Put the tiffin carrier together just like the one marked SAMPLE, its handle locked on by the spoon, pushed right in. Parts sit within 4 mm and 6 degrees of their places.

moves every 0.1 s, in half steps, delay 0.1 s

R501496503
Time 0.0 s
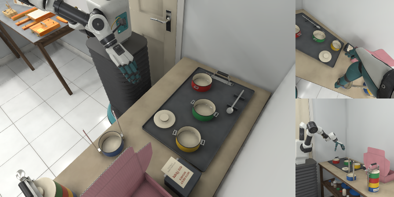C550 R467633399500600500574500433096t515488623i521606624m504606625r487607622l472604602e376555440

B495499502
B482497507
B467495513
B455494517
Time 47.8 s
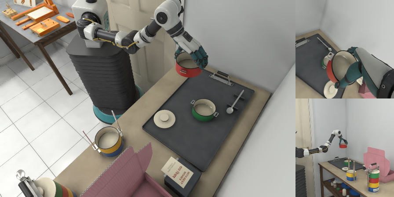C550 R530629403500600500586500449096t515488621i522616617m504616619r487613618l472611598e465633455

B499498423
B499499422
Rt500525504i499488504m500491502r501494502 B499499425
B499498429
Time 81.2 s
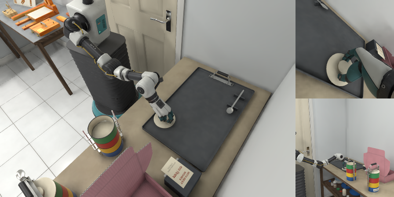C550 R505708387500600500576500436050t515513625i524578626m506578625r490540566l479539560e430676457

Rt500504500i500494500m500495500
Rt500505500i500494500m501500500
Rt500505500i500499500m500501500
Rt500501500i500498500m500499500
Rt501512498i499492498m500492498r500500499l500500499
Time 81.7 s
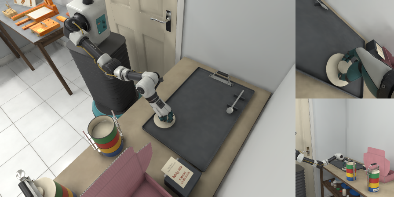C550 R505708387501600500576499435044t515516625i524575626m506576626r490540566l479539560e430676457

Rt502522495i499486497m500487496r500500497l501500497
Rt503531492i498483496m499484495
Rm499485495r500500497
Rt502530492i498482496m499484495r500500497l501500497
hold
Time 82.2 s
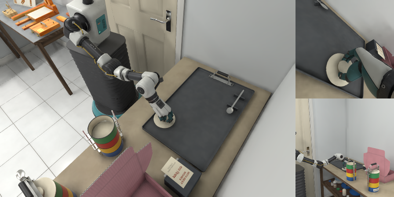C550 R505708387501600500576500435040t515518624i524573625m506574625r490540563l479539557e430676457

Rr500500497
Ri498483496r500500497l500500498
R497486503
R498464504
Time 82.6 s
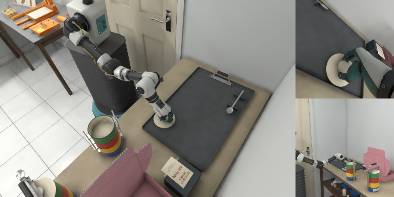C550 R505708387500600500576500435040t515518624i524572626m505573625r490540559l479539554e430676457

R499434502t502527493i498485496m500487496r500501498l500501499
R500410500t501522495i499488497m501490497l500501499
R492402492t501525494i499487497m501488497l500501499
R481400477t502528493i499485497m500487496r499501499l500501499
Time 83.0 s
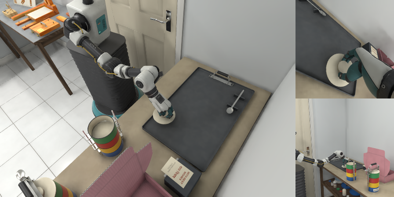C550 R504695387501600500576499436040t515517624i524572625m506573625r491541557l479540552e432673456

R467406460500498500500t503531491i498484496m499485495
R458408445r499501499l500501499
R455412442r500502499
R453412441
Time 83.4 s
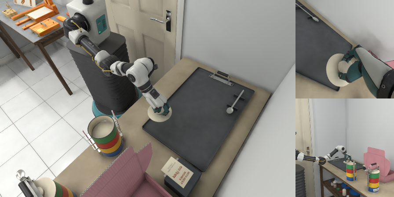C550 R498677377501600500577500436040t514518624i524572626m506573625r490542556l478541551e432663449

R454412444498498499500
R452410443
R452412443
R450412442
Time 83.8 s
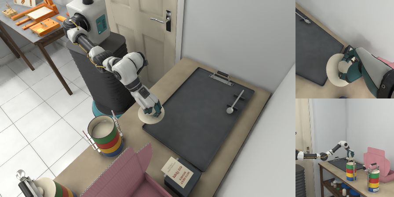C550 R488659364501600500578499437040t514518624i524572626m506573625r490543556l478541551e429647440

R444418448498498499500
R430424455
R416444467498498499500
R406464482
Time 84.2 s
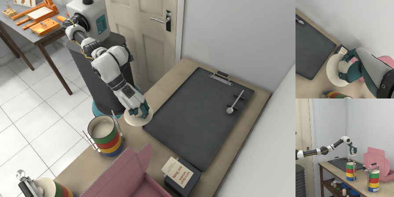C550 R475644353501600499578499438040t514518624i524572626m506573625r490543556l478541551e424627434

R397480492498498499500
R392490500
R389494506
R391496506500498500500
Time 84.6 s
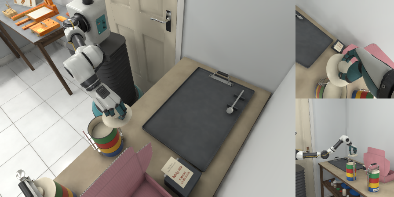C550 R454641351502600498579497439040t514518624i524572626m506573625r490543556l478541551e413636427

R402496506
R426496506
R452496506
R478498506500498500500
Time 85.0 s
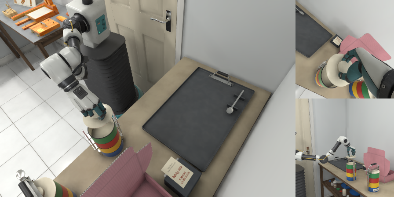C550 R436640351502600497579497439040t514518624i524572626m506573625r490543556l478541551e397645422

hold
hold
hold
R498494504
Rt504531492
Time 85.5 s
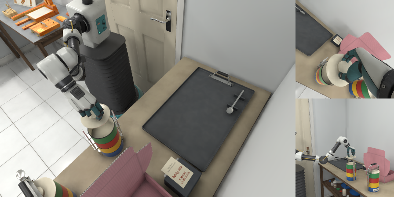C550 R435641352502600497580497440040t514518624i524572626m506573625r490543556l478541551e394646421

hold
hold
R499518502503500499500
R498538499504500500500
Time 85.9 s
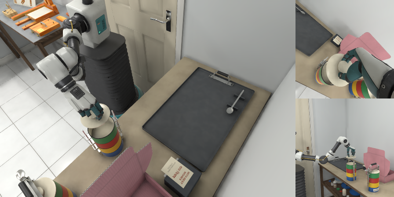C550 R434640351502600497580497440040t515518624i524572626m506573625r490543556l478541551e394646421

R496554498
R498560499
R499558502
R498550504
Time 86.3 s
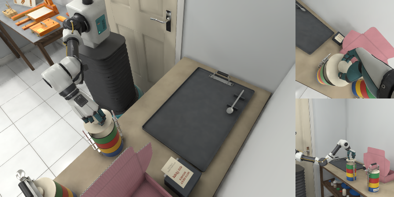C550 R434651351502600500580498440040t515518624i524572626m506573625r490543556l478541551e389652422

R500536504
R500522504
R498508504
hold
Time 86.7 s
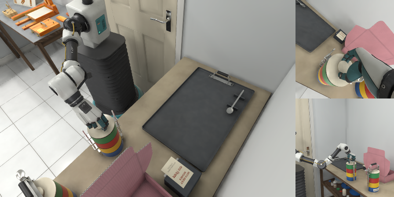C550 R435660351502600500580498440040t515518624i524572626m506573625r490543556l478541551e384658422

R498498504
R498498504501500498500
hold
R499498502500500500500
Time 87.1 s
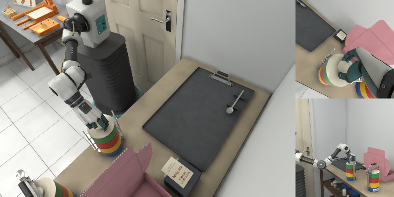C550 R434661351502600500580498440040t515518624i524572626m506573625r490543556l478541551e384658422

hold
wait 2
R500498504t501516497i499491498m500492498
Rt500499500i500499500m500499500
Rt500498500i500502500m500502500
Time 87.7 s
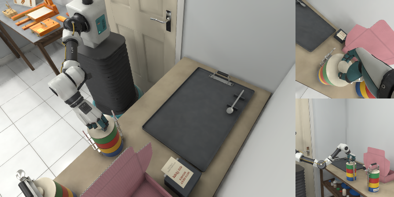C550 R434661351502600500580499440041t515517624i524572626m506573625r490543556l478541551e384658422

Rt500496500i500504500m500504500
Rt500492500i500512500m500511500r500499502l500499501
Rt500490500i500512500m500512500r500497503l501498505
Rt500490500r500498506l501498505
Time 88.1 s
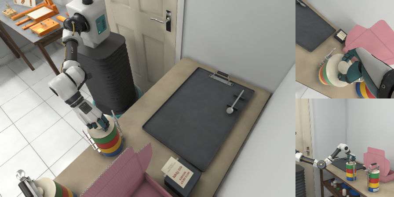C550 R434661351502600500580499440054t515512624i524580626m506580625r490542557l478541551e384658422

Ri499503500m500505500r500499504l501498504
Rm501503500l500500504
Rt500499500i500501500m501501500r500500505l500500504
Rt500507500i500499500m500497500r500500504l500500502
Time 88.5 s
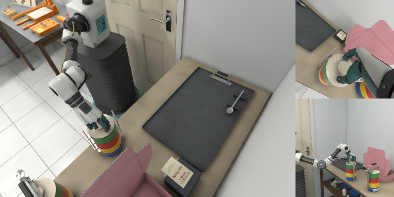C550 R434661351502600500580499440067t515504624i524586626m506587625r490541562l479539557e384658422

Rt500515500i500495500m500493500r500500501l500501499
Rt501523499i499491500m500490499r500500497l501500497
Rt501520498i499491499m500491498l501501497
R501488503t501511498i500496499m500496499r500500499l501500499
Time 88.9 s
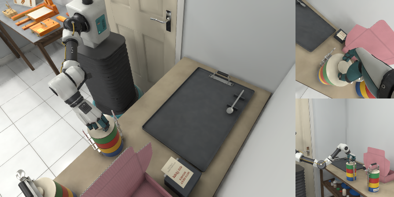C550 R434661351502600500580499440045t516519624i523580626m506579625r490540563l479539557e384658422

R501468503t500498500i500503500m500503500r500500501l500500501
R503438503t499488501i501508500m500508501r500500502
R503414508498498499500t499485501i500509500m500508501r500500502l500500502
R521412522500490500500t499492500i500502500m500502501r500500502l500500502
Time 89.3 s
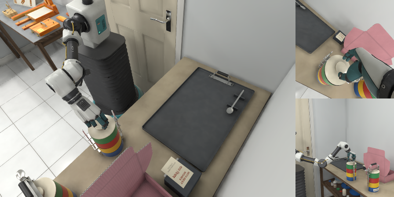C550 R435653351502600500580498440054t515514625i524583626m507584625r490540564l479539557e387655422

R548430542500476500500r500500502
R569450557499466502500t500505500i500495500m500495500l500500501
R578460563499462502500t500505500i500495500m500495500
R580476564499462502500t500505500i500495500m500495500
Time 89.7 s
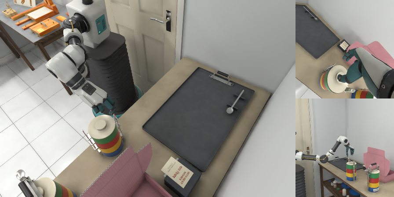C550 R445640359502600500589499455057t515511624i523583625m506583626r490540566l478539559e400645423

R580496564498462499500t500504500i500495500m500495500
R576526562500464500500t500504500i500495500m500495500
R566554556500468500500t500499500i501500500m500499500
R558574548500472500500t500507499i500496499m500496499r500500499
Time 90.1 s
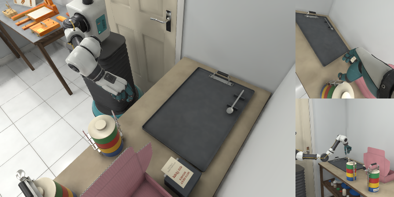C550 R462642371501600500598499481045t515516624i523577626m506576626r490540566l478539559e411644427

R551584543500474500500t500502500i500499500m500499500r499500500
R550588541500476500500t500507499i500496499m500496499r500500499
R548590540500476500500t500499500i500500501m500501500r500500501
R546586539500478500500m500501500
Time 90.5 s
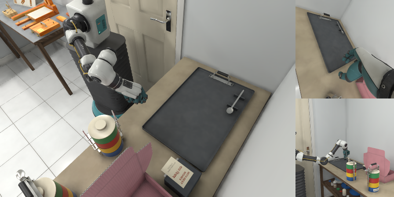C550 R473661380500600500600500499038t515521624i524574625m506574625r490540565l478539559e413656431

R545584538500478500500
R538572533500480500500
R528554527500486500500
R516530518499492497500i500500499
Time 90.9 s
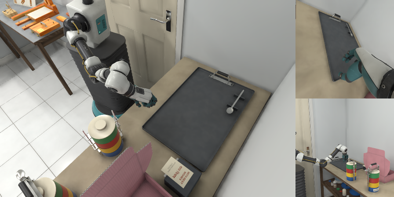C550 R482678386500600500599500514042t515519624i524575626m506575625r490540566l478539559e416664437

R507510509
hold
R499494502500500500500
hold
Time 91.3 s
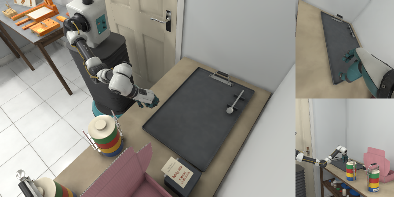C550 R483680388501600500599499516042t515518624i524575625m506575625r490540566l478539559e417666438

R498496504
B500500501
B504499509
B511497524
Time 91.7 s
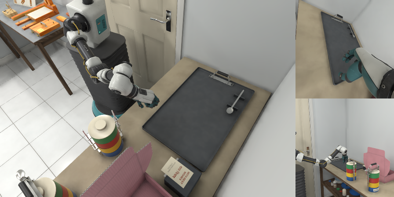C550 R484680388501600500599499517042t515518624i524575625m506575625r490540566l478539559e417666438

B518495541
B524494554
B528494562
B529493565
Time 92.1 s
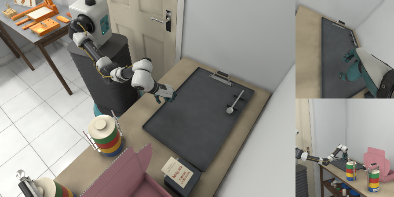C550 R510681396501600500596499530042t515518624i524575625m506575625r490540566l478539559e434666437

B529493564
B525494557
B519496545
B512497529
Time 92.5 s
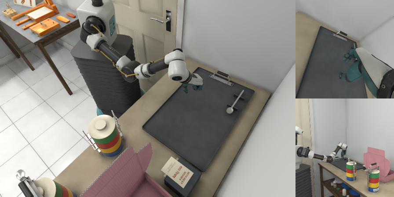C550 R545681412500600500589500547042t515518624i524575625m506575625r490540566l478539559e462666439

B506498513
B505497512
B509494525
B515489542
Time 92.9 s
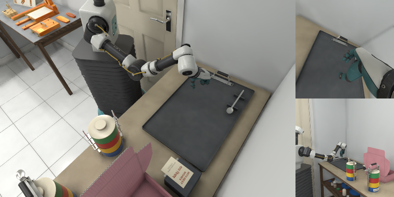C550 R553680419501600500586499551042t515518624i524575625m506575625r490540566l478539559e472667440

B521486554
B525484563
B525484565
B524484564
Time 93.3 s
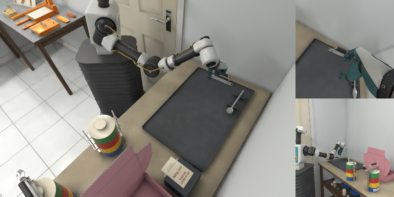C550 R579681437500600501576499565042t515518624i524575625m506575625r490540566l478539559e492666445

B521486555
B516489543
B510494527
hold
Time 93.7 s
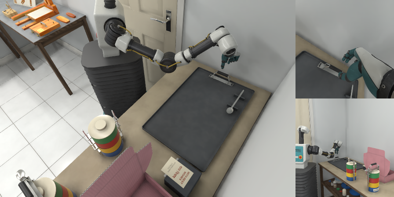C550 R598681457500600500565500576042t515518624i524575625m506575625r490540566l478539559e513666453

hold
hold
hold
hold
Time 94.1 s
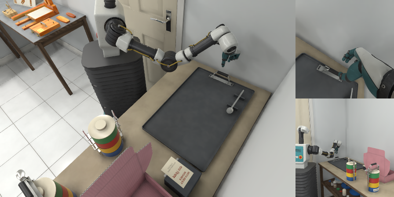C550 R598680459501600500565499576042t515518624i524575625m506575625r490540566l478539559e515667454

hold
hold
hold
hold
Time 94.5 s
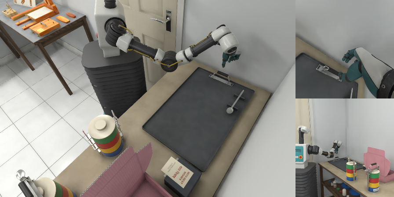C550 R599680459500600501565499576042t515518624i524575625m506575625r490540566l478539559e516666454

hold
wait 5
R497500501t500501500m500499500
R496516498t500504500i500496500m500495500
R494538493500498500500
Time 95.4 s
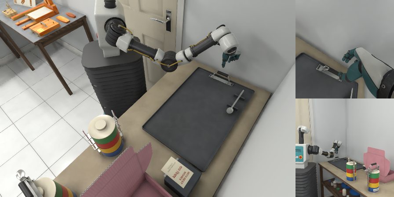C550 R599681458500600501565499576041t515519624i524575625m506575625r490540566l478539559e515666454

R493554491t500504500i500496500m500495500
R494560489498498499500t500501500i500501500m500499500
R496550494t500505499i500498500m500498499r500500499l501500499
R496540498t500501500i500500501m500499500l501500500
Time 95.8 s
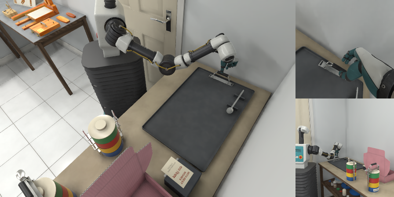C550 R598693456500600500564500577033t515523624i524572625m506570625r490540566l478539559e513671452

R497528503t500505499i500497499m500497499l500500499
R497518503t500498501i500501500m500501501r500500501l500500501
Rt500504500i500497500m500499500r500500499l500499500
R497500501t500498501i500502501m500501501r500500501l500500501
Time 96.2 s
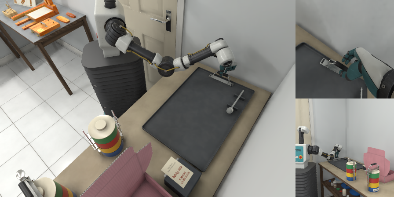C550 R598699456500600500563500577029t515525624i524570625m506569625r490540566l479539559e511674452

R497496501500500500500t500504500i500498500m500498500r500500499l500500499
Ri500495500m500496500r500500501l500500501
Rt500504500m500495500
Rt500504500i500495500m500495500
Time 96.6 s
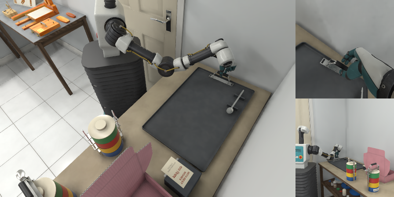C550 R598699456500600500563500577023t515528624i524567625m506566625r490540566l478539559e511674452

Ri500495500m500495500
Rt500503500i500495500m500495500
Rt500499500i500495500m500495500
Rm500501500
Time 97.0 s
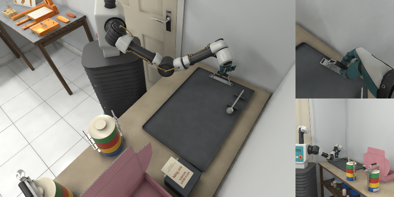C550 R598699456500600500563500577016t515530624i524561626m506561626r490540566l478539560e511674452

Rt500506499m500498499r500500499l500500499
Rt501513497i499497499m500497498r500500497l501500497
Rt501517495i499495498m499493497
Rt501514495i499494497r500500497l501501497
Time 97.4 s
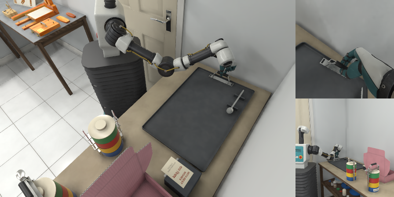C550 R598699456500600500563500577014t515532624i524560626m507561625r490540565l479539558e511674452

Rt501514496i499492497m499492497r500500497l501501497
Rr500500497
Rr500500497l500500498
Rr500500497l500500498
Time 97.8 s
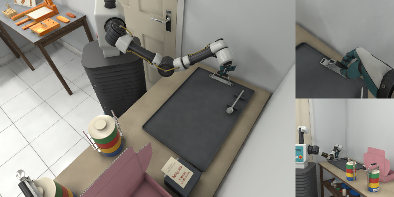C550 R598699456500600500563500577013t515532624i524560625m506560625r490540561l479540555e511674452

R497492501
R497474501r500501497l500501498
R497448501
R497424501
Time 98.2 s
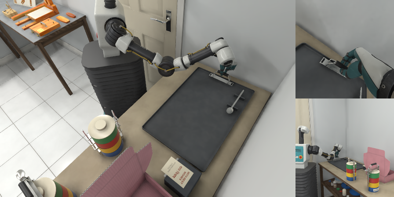C550 R598696456500600500564500577013t515532624i524560625m506560625r490540558l479540552e511673452

R499412497500502500500r499501499l500501499
R499408478500508500500
R498414454500516500500
R498422432499526502500r500502499
